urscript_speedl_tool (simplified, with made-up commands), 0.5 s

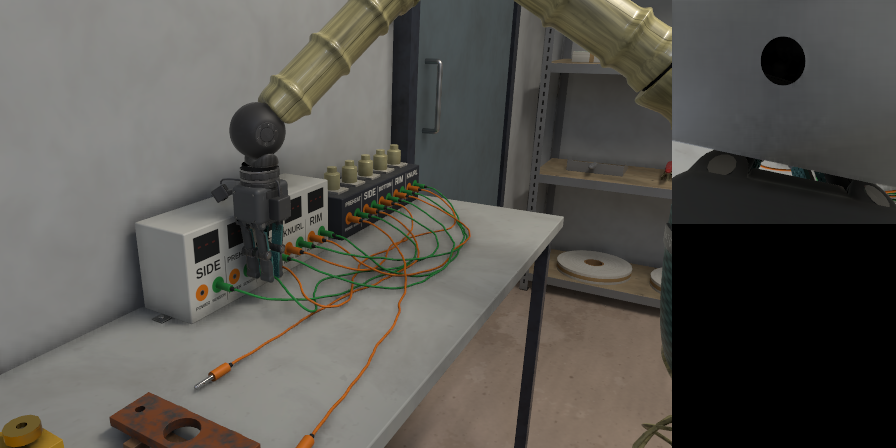R -123 376 897, 0 100 1, 54 -1 84, 11. Camera 433, 0 32 95, 100 1 0

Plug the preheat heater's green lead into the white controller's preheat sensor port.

speedl(in_tool([0.015, 0.000, 0.001, 0.00, 0.00, 0.00]), a=5)
rq_move(255)
